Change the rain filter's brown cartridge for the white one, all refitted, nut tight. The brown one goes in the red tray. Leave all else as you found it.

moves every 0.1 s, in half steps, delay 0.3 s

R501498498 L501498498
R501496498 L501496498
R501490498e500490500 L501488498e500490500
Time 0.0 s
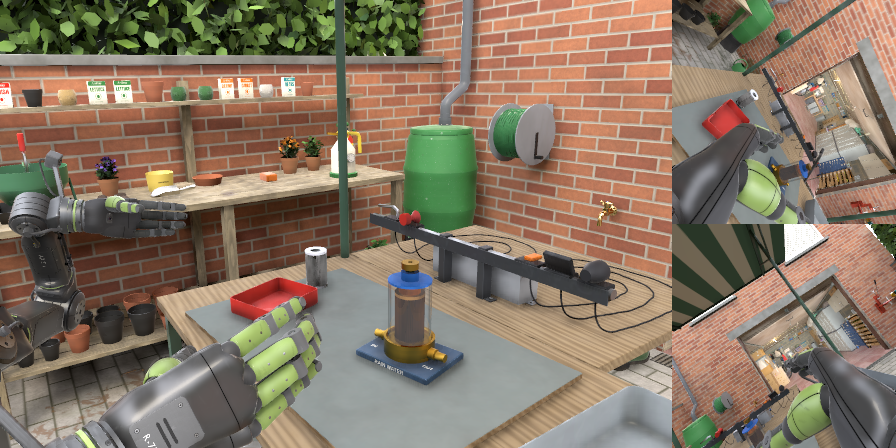C515 R478555353519505598590458484096t515488623i521606624m504606625r487607622l472604602e450641311 L417557484594496467467474409096t515512623i521394624m504394625r487393622l472396602e346617511

R501478498e498480499 L500478500e502480501
R499468497e498470499 L498468499e503470499
R499460497e500462500 L499460497e500462500
R501452498e502454501 L501450498e496450500
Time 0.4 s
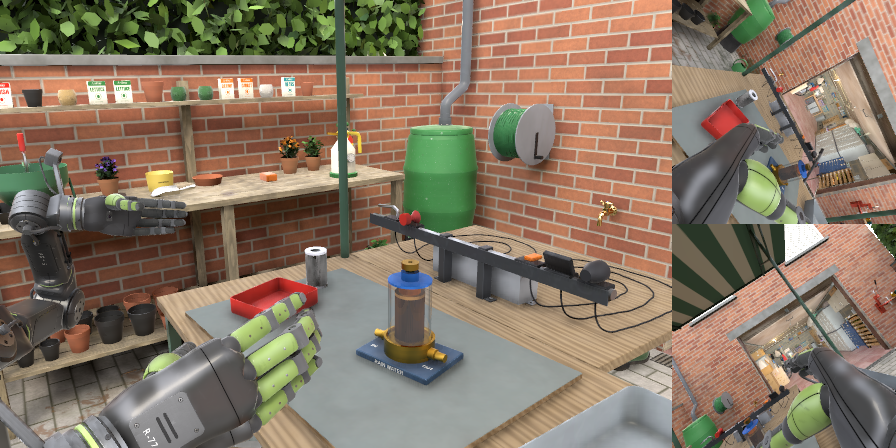C515 R478553353519505598590458485096t515488623i521606624m504606625r487607622l472604602e450640311 L417555484594496467467474409096t515512623i521394624m504394625r487393622l472396602e346616511

R500444500e507446498 L501444498e493442502
R500452500e504452500 L501450498e496450500
R501458498e500458500 L501456498e500458500
R501460498e498462499 L501460498e502462501
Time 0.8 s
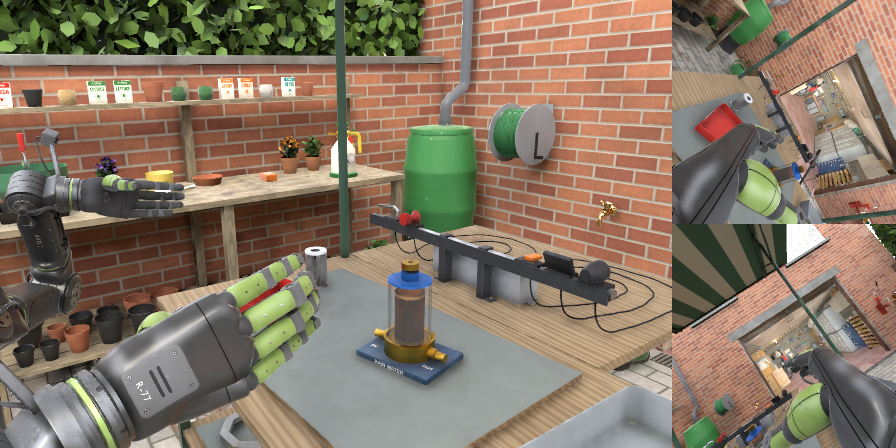C515 R478543353519505598590458485096t515488623i521606624m504606625r487607622l472604602e450631311 L417545484594496467467474409096t515512623i521394624m504394625r487393622l472396602e345607511

R501458498e500460500 L499458497e500460500
R499460497e499462502 L499460497e500462500
R499460497e499462502 L499458497e500462500
R498458499e500460500 L501456498e500458500
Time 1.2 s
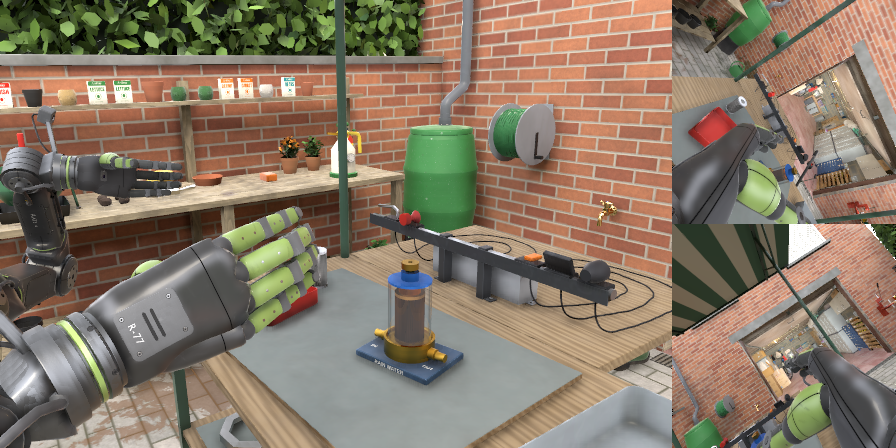C515 R478534353519505598590458485096t515488623i521606624m504606625r487607622l472604602e451621311 L417536484594496467467474409096t515512623i521394624m504394625r487393622l472396602e345597511

R500458500e498460499 L500458500e502460501
R501458498e498460499 L498458499e503462499
R499456497e500456500 L499454497e500456500
R499456497e500456500 L499454497e500456500
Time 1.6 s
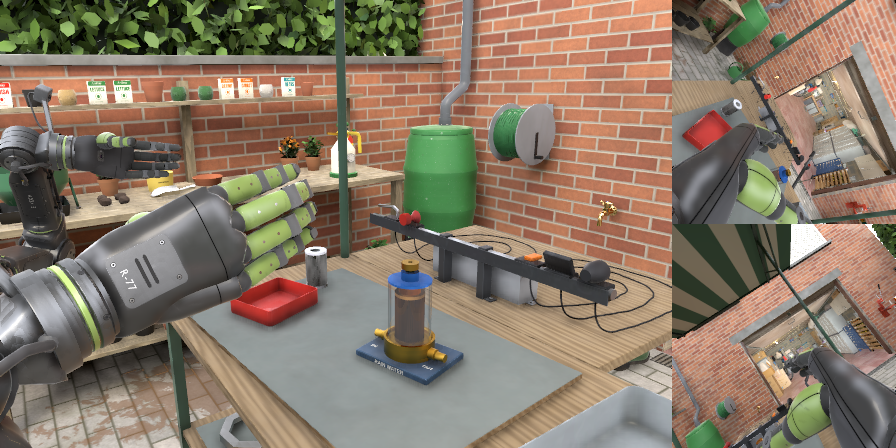C515 R478524353519505598590458485096t515488623i521606624m504606625r487607622l472604602e451612311 L417527484594496467467474409096t515512623i521394624m504394625r487393622l472396602e345588512

R499458497e500460500 L499458497e502460501
R499460497e500462500 L499460497e502462501
R499460497e500462500 L499460497e500462500
R499458497e500460500 L499458497e500460500
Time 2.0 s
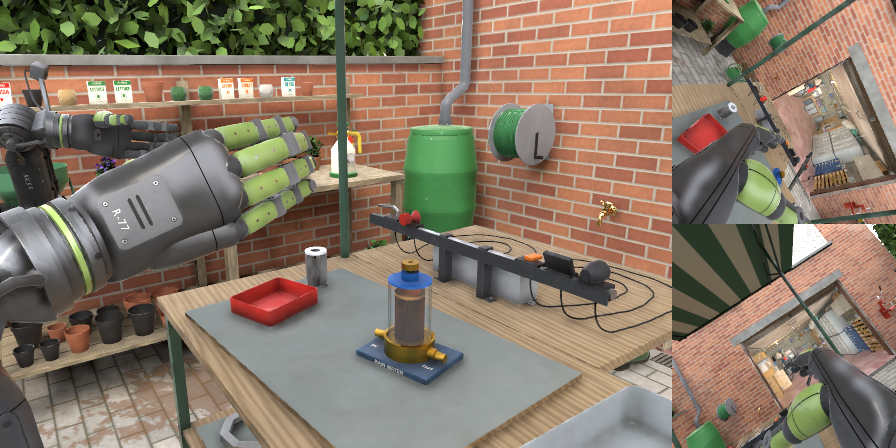C515 R478515353519505598590459485096t515488623i521606624m504606625r487607622l472604602e451602311 L417517484594496467467474409096t515512623i521394624m504394625r487393622l472396602e345578511

R499458497e500460500 L499458497e500460500
R499462497e497464501 L499460497e500464500
R499468497e495470502 L499466497e505472498
R496476499e492478503 L499476497e510482497
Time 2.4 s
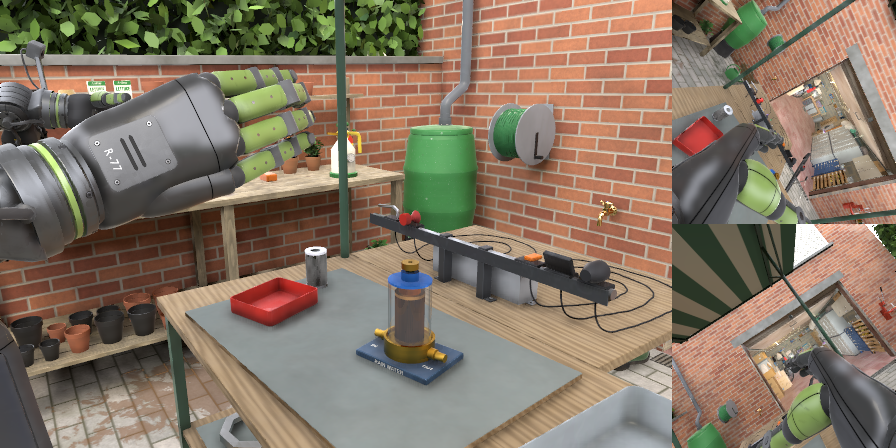C515 R478506353519505598590459485096t515488623i521606624m504606625r487607622l472604602e451593311 L417508484594496467467474409096t515512623i521394624m504394625r487393622l472396602e345570512

R496486499 L498486499
hold
hold
hold
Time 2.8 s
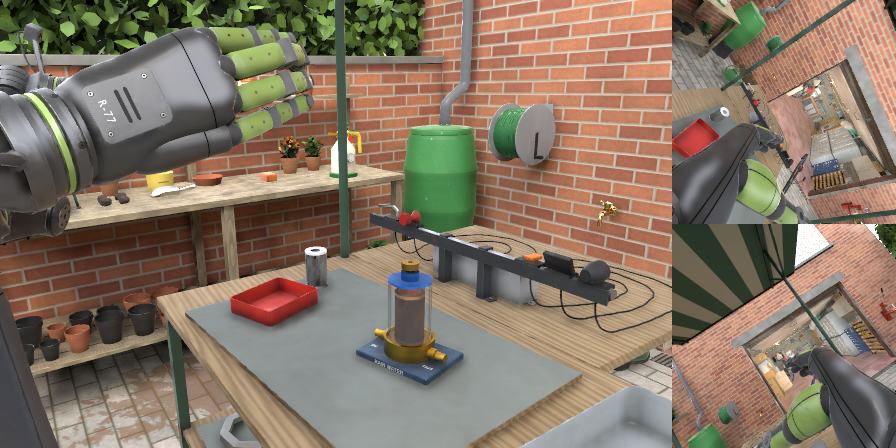C515 R478500353519505598590459485096t515488623i521606624m504606625r487607622l472604602e450586311 L417502484594496467467474409096t515512623i521394624m504394625r487393622l472396602e346563511

L497496497
hold
B503502500
B513508501
B525517503
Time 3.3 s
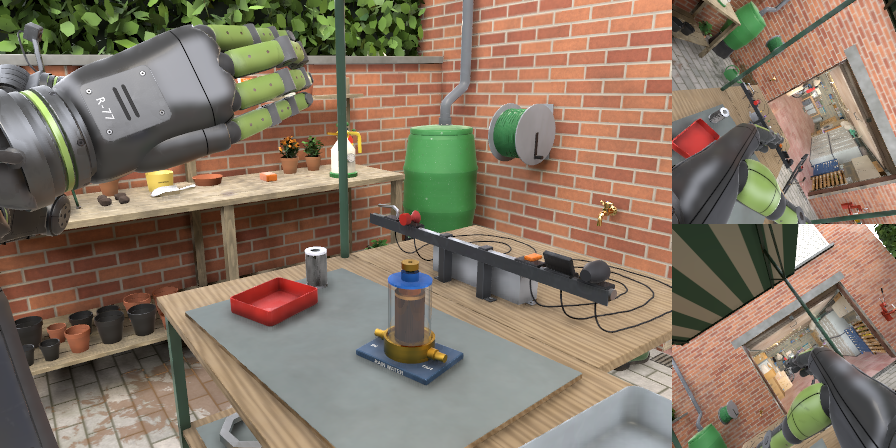C515 R478500353519505598590459485096t515488623i521606624m504606625r487607622l472604602e450586311 L417502484594496467467474409096t515512623i521394624m504394625r487393622l472396602e346563511

B537524505
B544529506
B548531506
B545529505
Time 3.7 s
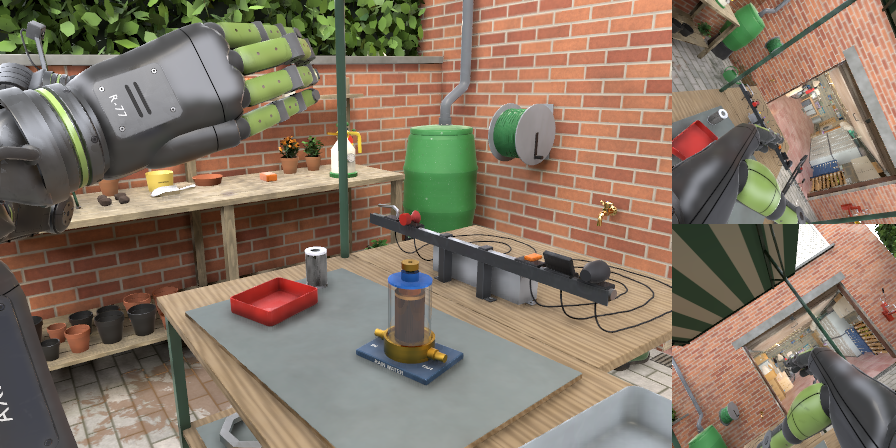C515 R480500356519504598589458484096t515488623i521606624m504606625r487607622l472604602e454586316 L419501487594496467467475409096t515512623i521394624m504394625r487393622l472396602e350563516

B538525504
B527518503
B515509502
hold
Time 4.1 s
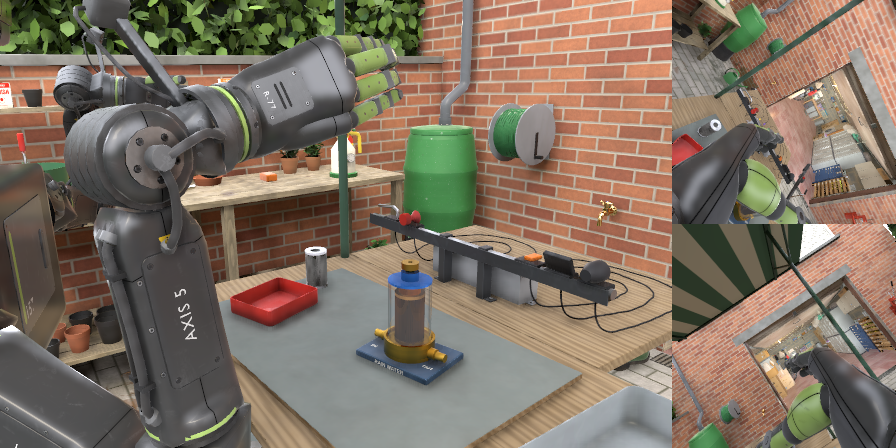C515 R499501380517505598590459487096t515488623i521606624m504606625r487607622l472604602e471586336 L436503509595496469469474409096t515512623i521394624m504394625r487393622l472396602e363563534

hold
hold
R505500504
hold
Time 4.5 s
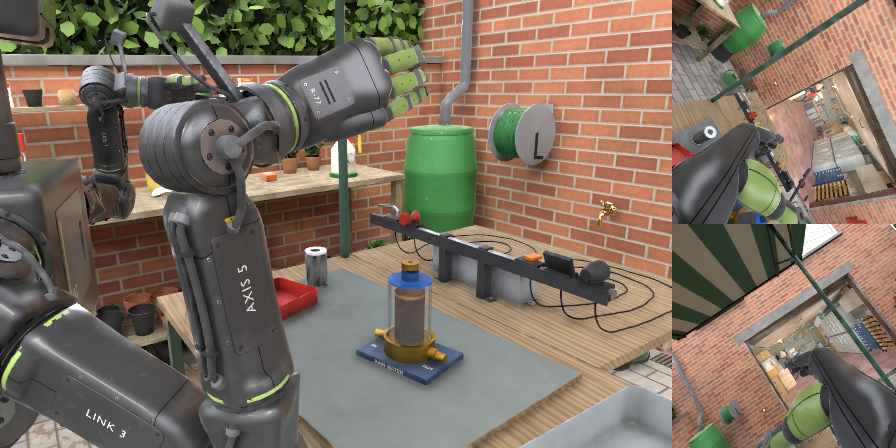C515 R505500387516505599590458487096t515488623i521606624m504606625r487607622l472604602e478586343 L440503516595496470470474408096t515512623i521394624m504394625r487393622l472396602e368562541

hold
hold
hold
hold
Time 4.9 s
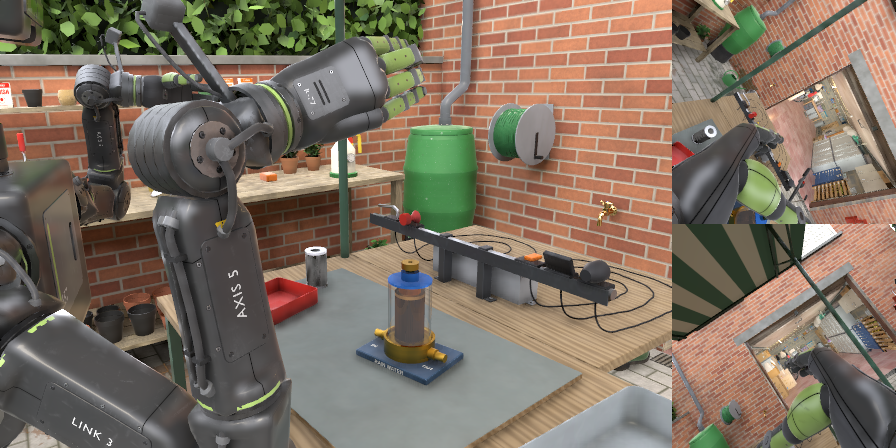C515 R504500386516505599590459487096t515488623i521606624m504606625r487607622l472604602e477586343 L440502515595496470470474408096t515512623i521394624m504394625r487393622l472396602e368563540

E504509
E515533
E531565
E545595
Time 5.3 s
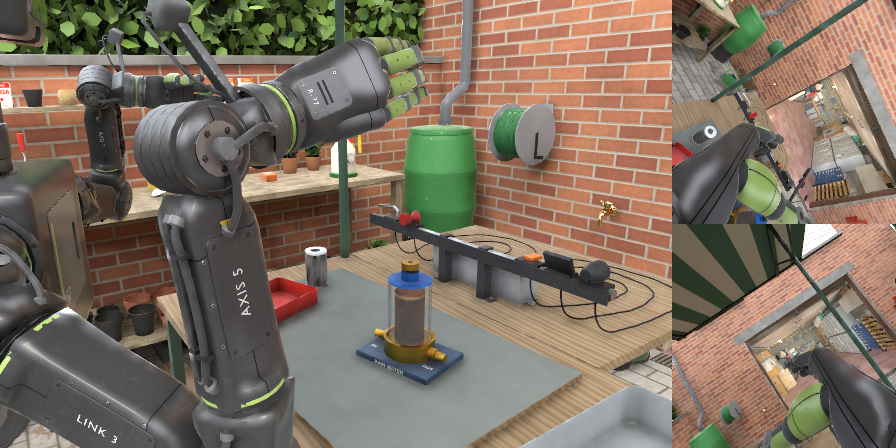C515 R504500386516505599590459487096t515488623i521606624m504606625r487607622l472604602e478586343 L440502515595496470470474408096t515512623i521394624m504394625r487393622l472396602e368563540

E552610
E550605
E539581
E522547
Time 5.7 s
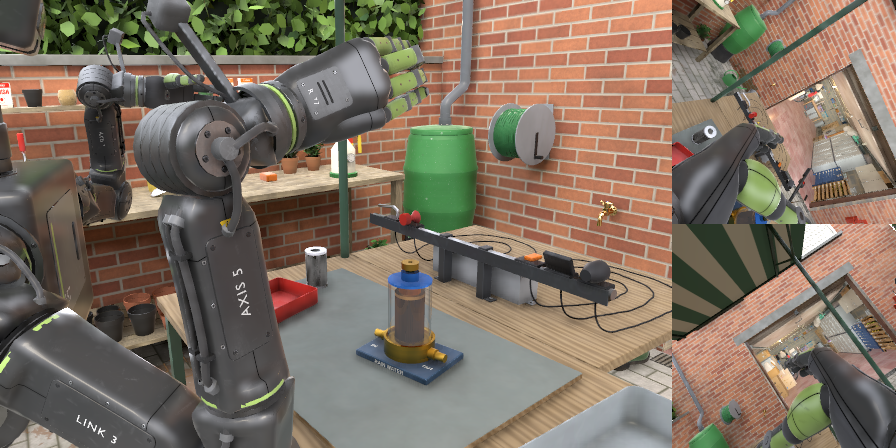C515 R505500386516505599590459487096t515488623i521606624m504606625r487607622l472604602e478586343 L440502515595496470470474408096t515512623i521394624m504394625r487393622l472396602e368563540

hold
hold
hold
hold
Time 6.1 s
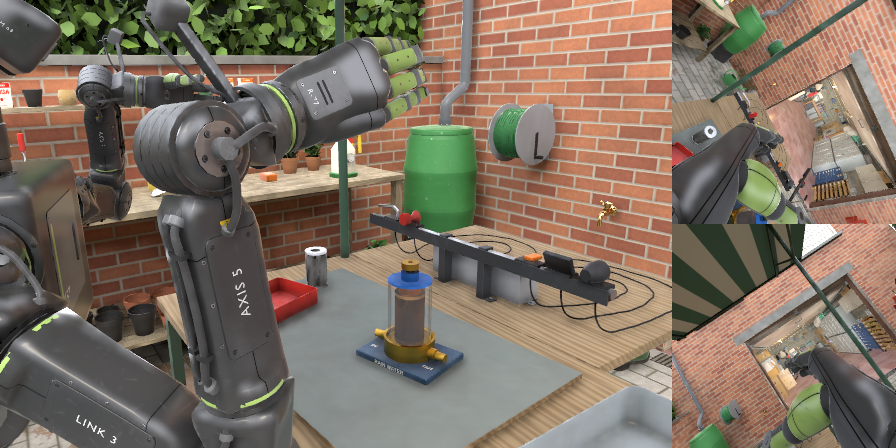C515 R505500386516505599590459487096t515488623i521606624m504606625r487607622l472604602e478586343 L440502515595496470470474408096t515512623i521394624m504394625r487393622l472396602e368563540

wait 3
Li501500500r500505501
Lm501500500r500528499l501515506
Li502500500m502500500r501560478l505546502
Lr502559452l507564478
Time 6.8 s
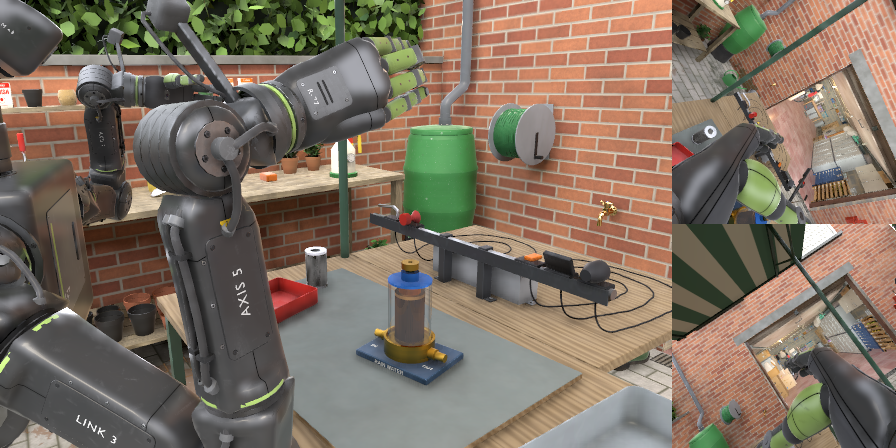C515 R505500386516505599590459487096t515488623i521606624m504606625r487607622l472604602e478586343 L440502515595496470470474408096t515512623i521394624m504394625r487393622l472396602e368563540

Lr504536447l506548454
Ll503521458
Ll500500478
Lr500499497l501500495
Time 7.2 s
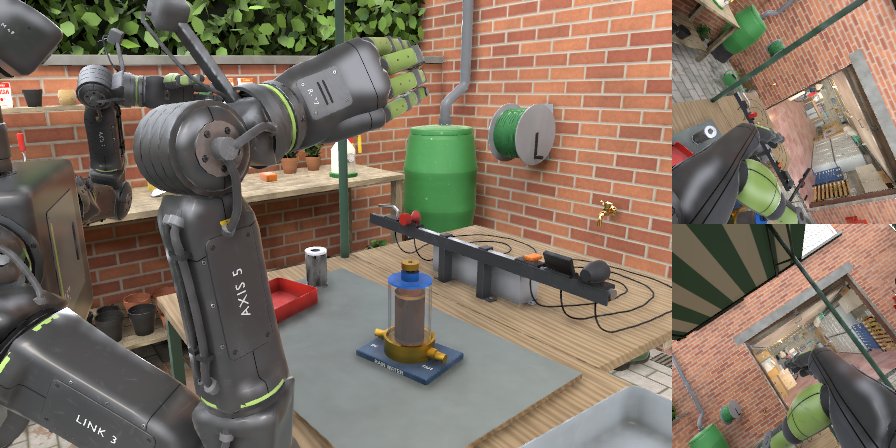C515 R505500386516505599590459487096t515488623i521606624m504606625r487607622l472604602e478586343 L440502515595496470470474408096t515512623i523395624m506394625r490457589l477453595e368563540

Lr500500499l501500498
L501500496500502500500l501500498
L506500489494508501500l500499497
L511502480492512501500l500500499
L514504473489518501500l500500499
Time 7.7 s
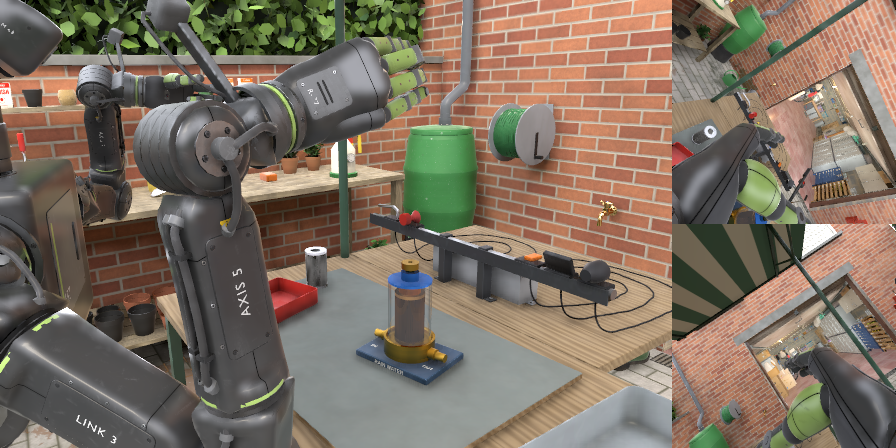C515 R505500386516505599590459487096t515488623i521606624m504606625r487607622l472604602e478586343 L440502515595496470470474408096t515512623i523394624m506394625r490460567l479462562e368563540

L520506467483524502500
L523506459479530501500
L524504452475534502500
L525502445469540503500e521510499
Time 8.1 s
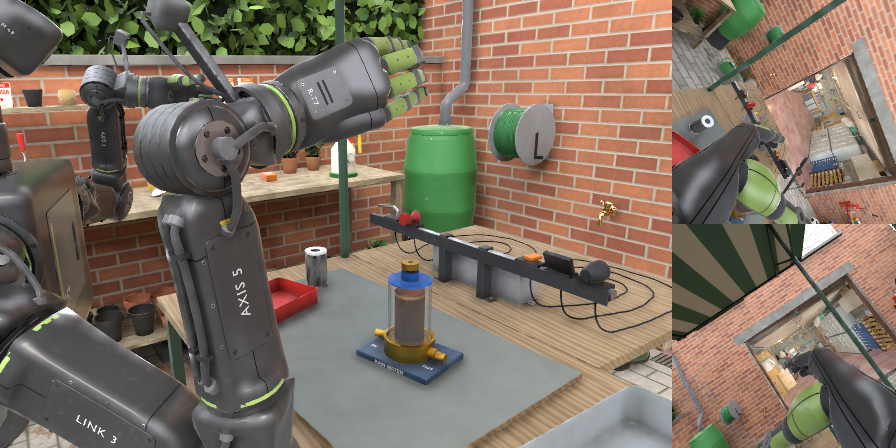C515 R505500386516505599590459487096t515488623i521606624m504606625r487607622l472604602e478586343 L443503512592495462462469413096t515512623i523394624m506394625r490460566l479461560e369563540

L521500440461544504500
L518496437455546504500
L515488435451548506500
L511480436443552510500e524514499
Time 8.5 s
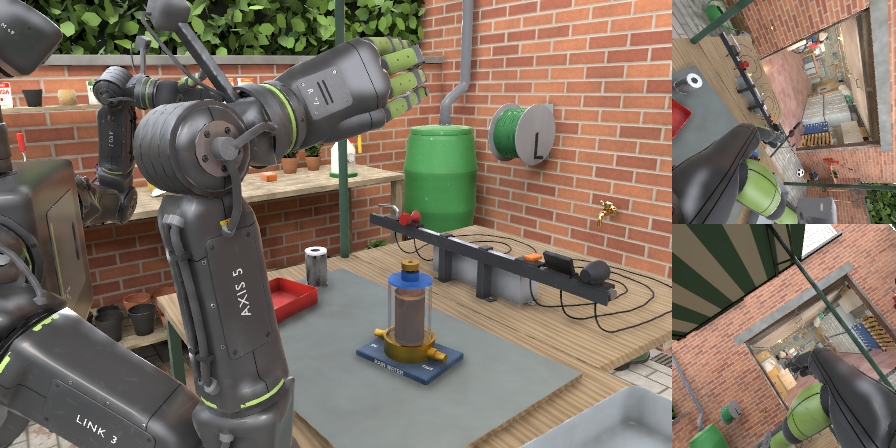C515 R505500386516505599590459487096t515488623i521606624m504606625r487607622l472604602e478586343 L448504501580486441442453433096t515512623i523394624m506394625r490460566l479461560e372565540

L507472444436552512500e527512496
L508464452428554516500e529514496
L509456464421554520500e532514495
L517452480416552527500e536514494
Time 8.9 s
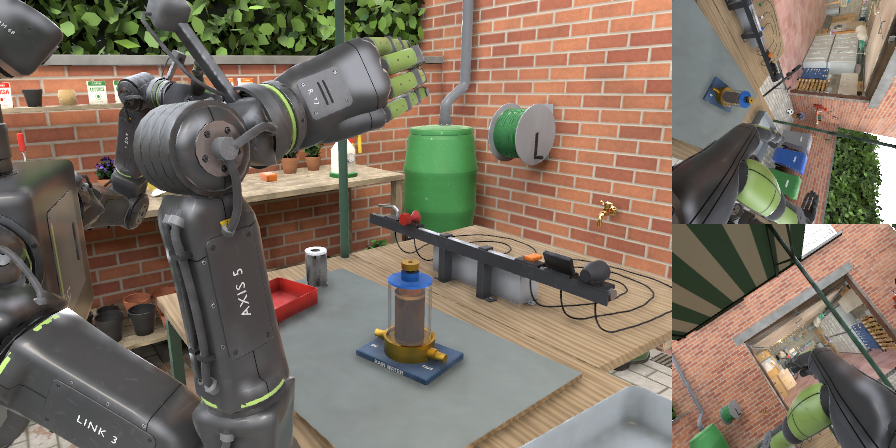C515 R505500386516505599590459487096t515488623i521606624m504606625r487607622l472604602e478586343 L451501487556463426429432481096t515512623i523394624m506394625r490460566l479461560e377568540

L528450497412550531500e539512493
L544456513409548539500e540512492
L564466527405546546500e542510490
L583480537404544553500e542508490
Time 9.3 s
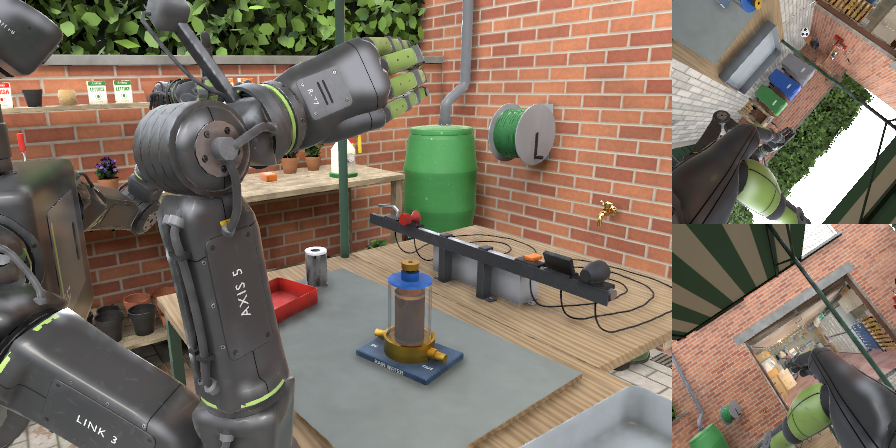C515 R505500386516505599590459487096t515488623i521606624m504606625r487607622l472604602e478586343 L454491480536428441446432550096t515512623i523394624m506394625r490460566l479461560e384570539

L605504542404540560500e543506489
L626530539406536567500e544504487
L639560532408532574500e546502486
L643586525412526578500
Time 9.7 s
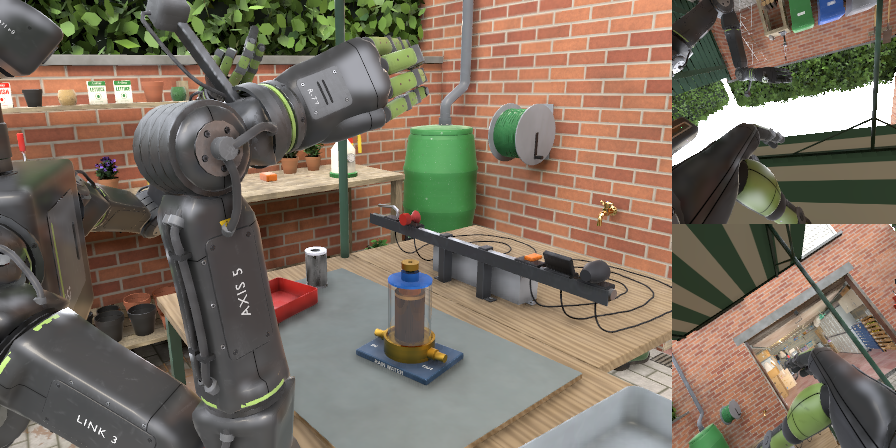C515 R505500386516505599590459487096t515488623i521606624m504606625r487607622l472604602e478586343 L468483487550415486490477597096t515512623i523394624m506394625r490460566l479461560e393572537

L637586525418516575500
L627566532423508569500e561482483
L614552532431502565500e566474479
L601550519438500566500e567468475
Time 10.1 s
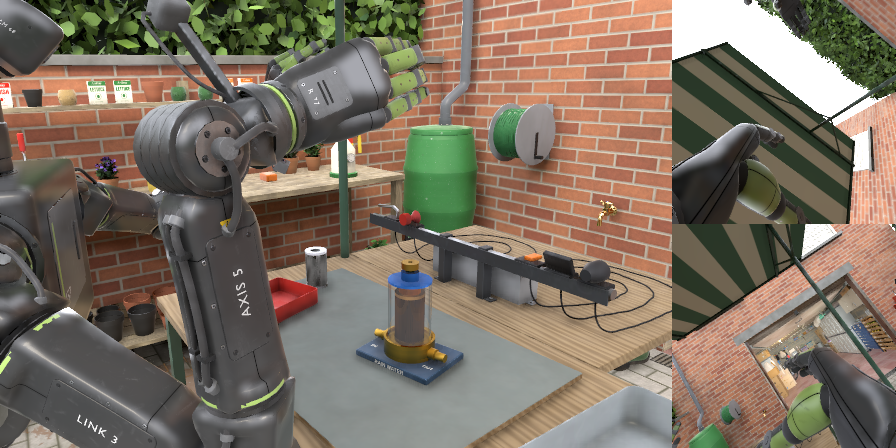C515 R505500386516505599590459487096t515488623i521606624m504606625r487607622l472604602e477586343 L500497496588456517507547588096t515512623i523394624m506394625r490460566l479461560e403572534

L588550503447502565500e567458472
L575550484454504566500e568452468
L556548466462506565500e561450467
L536542450468512564500
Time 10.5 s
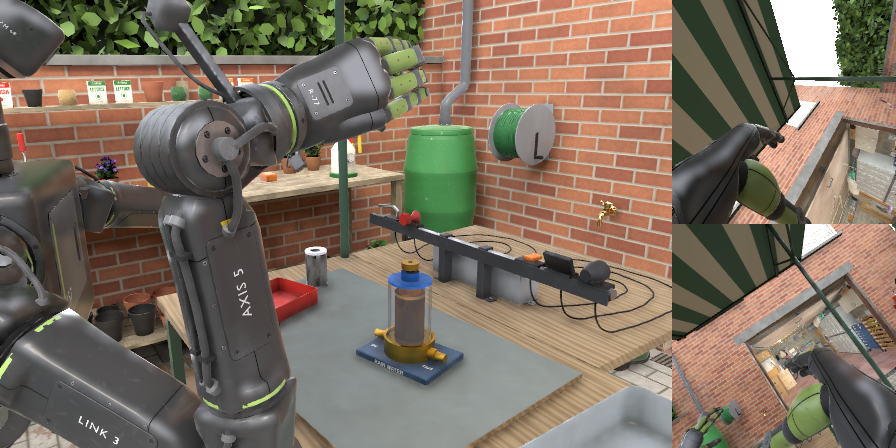C515 R505500386516505599590459487096t515488623i521606624m504606625r487607622l472604602e478586343 L527513503597516521475582551096t515512623i523394624m506394625r490460566l479461560e417567530

L518538437476516563500
L507548438489518561500
L503566458504518555500
L502580478515520548500
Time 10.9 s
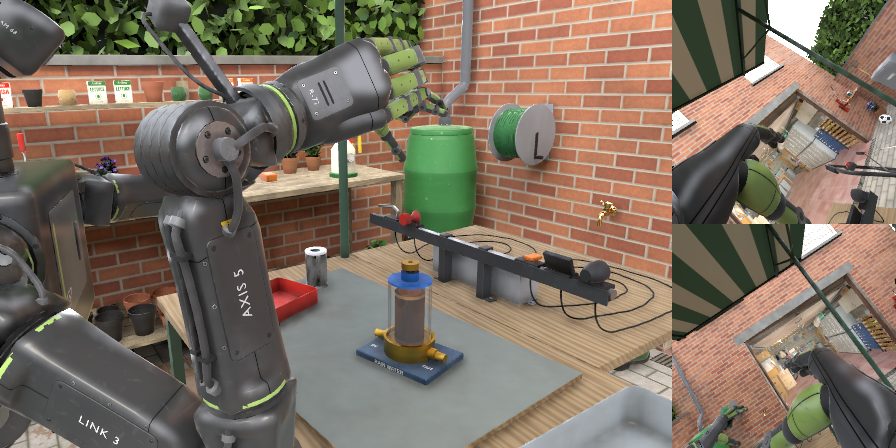C515 R505500386516505599590459487096t515488623i521606624m504606625r487607622l472604602e478586343 L540527495576564502438573529096t515512623i523394624m506394625r490460566l479461560e430556523

L497580487518524541500
L490572490516526537500
L483560489513526531500
L480548486511524527500e519482471
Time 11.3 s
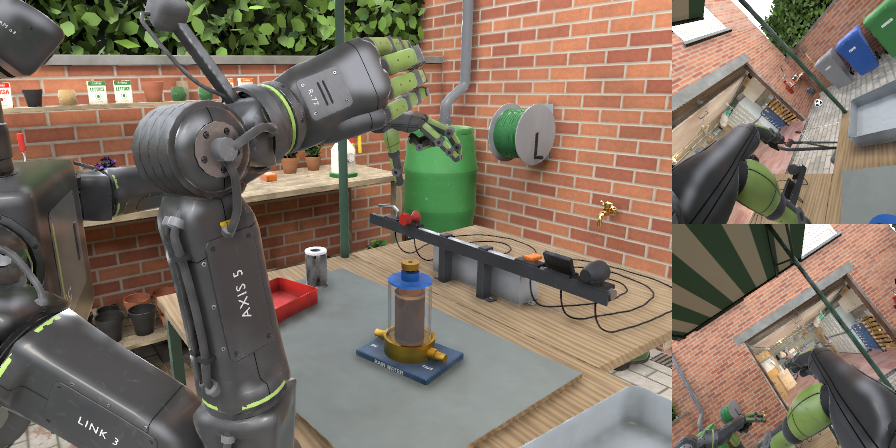C515 R505500386516505599590459487096t515488623i521606624m504606625r487607622l472604602e478586343 L541543485543590494418541539096t515512623i523394624m506394625r490460566l479461560e439548514

L479540488509524523500e520482472
L479532491506522521500e517484473
L480524489504520517500
L482520490503518513500
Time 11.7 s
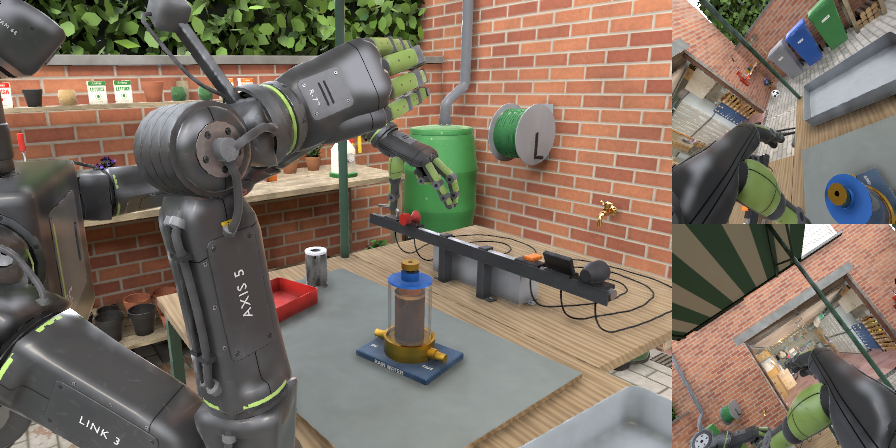C515 R505500386516505599590459487096t515488623i521606624m504606625r487607622l472604602e478586343 L538557482518598498420516558096t515512623i523394624m506394625r490460566l479461560e444545508

L484514492501516511500
L485508496501512508500
L488504495501508506500
L491502498
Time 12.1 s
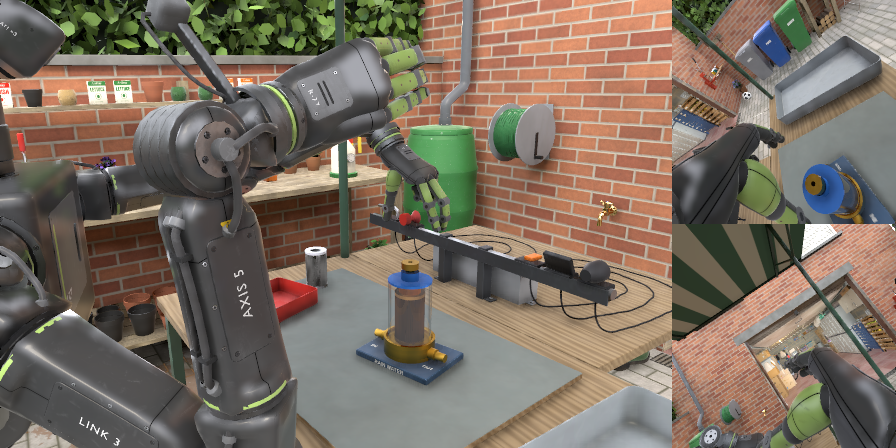C515 R505500386516505599590459487096t515488623i521606624m504606625r487607622l472604602e478586343 L534564479505600500430504571096t515512623i523394624m506394625r490460566l479461560e447543503

L494500498499502502500
hold
hold
hold
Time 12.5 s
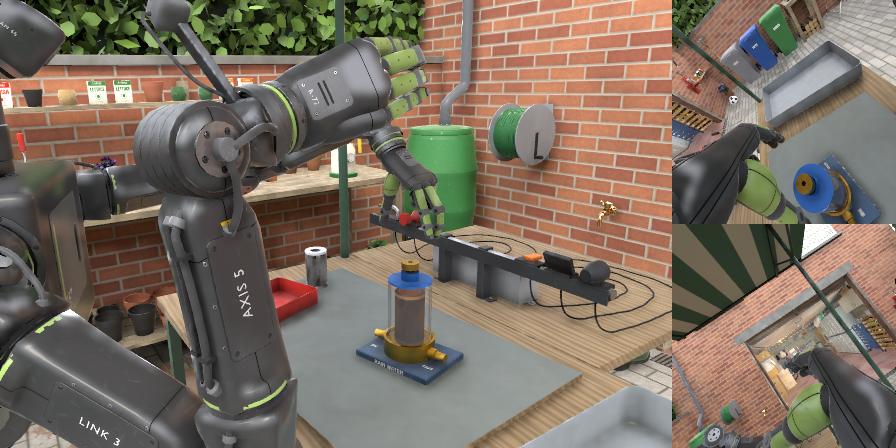C515 R505500386516505599590459487096t515488623i521606624m504606625r487607622l472604602e478586343 L532566478500600500435500576096t515512623i523394624m506394625r490460566l479461560e448542501

L496498502
hold
L495496503
L493496502
hold
L494498501
hold
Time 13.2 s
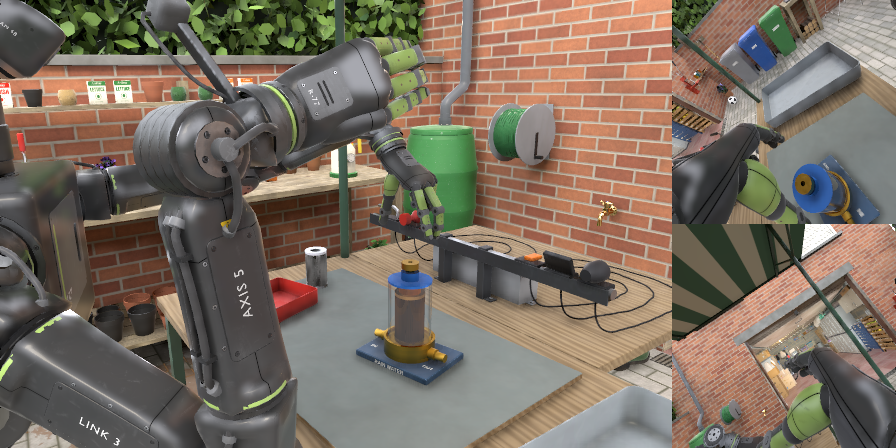C515 R505500386516505599590459487096t515488623i521606624m504606625r487607622l472604602e478586343 L532566478500600500435500576096t515512623i523394624m506394625r490460566l479461560e448542501

hold
R504512517499498502500 L497500500t500489501i501515501m500512500
R513528534499498504500 L497502500
R523548547499498507500 L497504500t500487501i500513500m500512500
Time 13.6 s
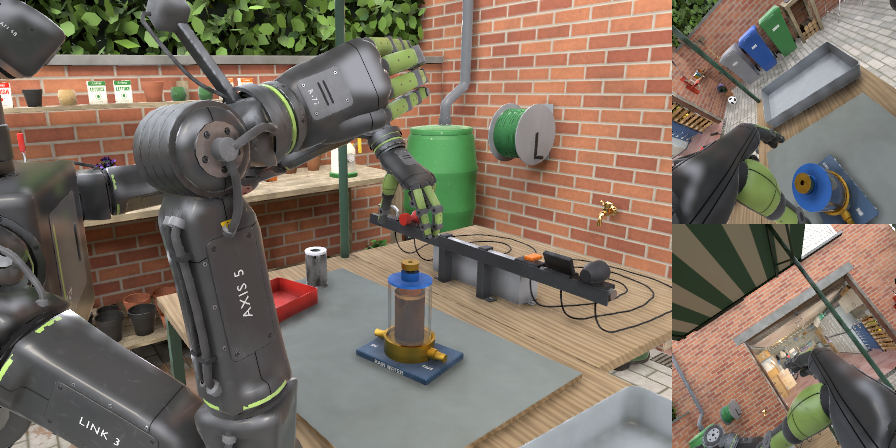C515 R505500386516505599590459487096t515488623i521606624m504606625r487607622l472604602e478586343 L531566478500600500435500576096t515512623i523394624m506394625r490460566l479461560e448542502

R531566554498496509500 L496504502t500488500m500512500
R532580552497494510500 L496502502t500494500i500505500m500505500
R533586548497496510500 L496502499t500495500i500505500m500505500
R533588545498496512500 L496504499t500496500i500503500
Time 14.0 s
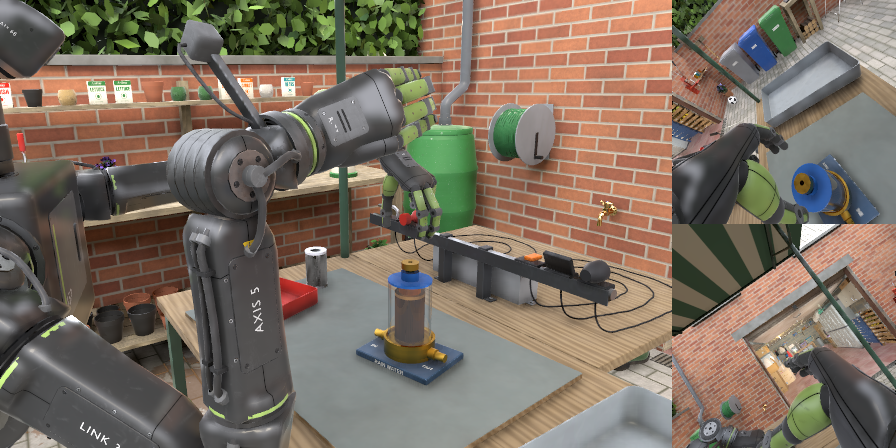C515 R509509394514506599592462489096t515488623i521606624m504606625r487607622l472604602e475591347 L531567478500600500435500576076t515500624i524410625m506407625r490460566l479461560e448543501

R530588545498496512500e449548528 L496506499t501482499i499508500m500509499r500499498l500499498
R528590544497496510500e452540507 L497506500t500494500i500504500m500503500r500500499l501500500
R528590544497494510500e456532487 L497506500501500498500t500502500i500499500r500500501
R528592544497494510500e461528494 L496506499i501496500r500500501l500500501
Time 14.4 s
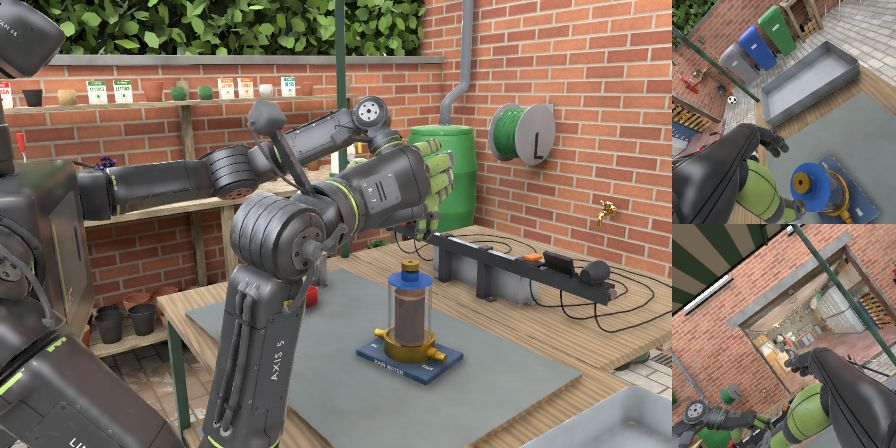C515 R517528404510509599595470493096t515488623i521606624m504606625r487607622l472604602e465604352 L531568478500600500435500576063t515492624i524415625m506413625r490460566l479461560e448544502

R528590544497496510500e466524506 L496504499
R525590549497496510500e475516492 L497506500i500499500
R523588550497496510500e481512492 L497506500
R522588552498496512500e483510504 L496506499
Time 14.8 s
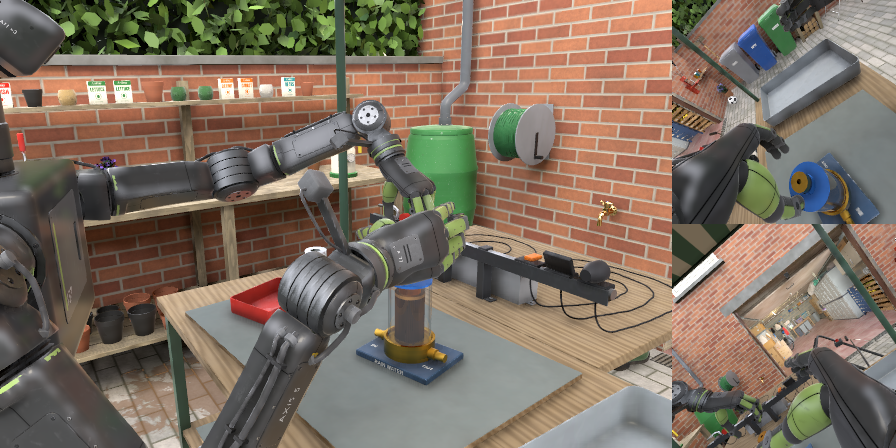C515 R524549414505512599597477498096t515488623i521606624m504606625r487607622l472604602e455612353 L531569478500600500435500576059t515490624i524416625m506416625r490460566l479461560e447545503

R520586555498496512500e493504499 L496506499
R517584558497496510500e499502504 L497504500
R514584561497496510500e504498508 L498502499
R512580567498496512500e510494513 L497502497
